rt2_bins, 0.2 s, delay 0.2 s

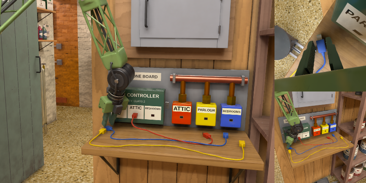R 683 261 20, -20 38 -90, 89 46 0, 27. Base. Camera 595 -895 365, 18 97 -17, 98 -18 1

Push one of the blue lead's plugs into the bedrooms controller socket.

0 128 128 125 128 128 128 189 128 128 128
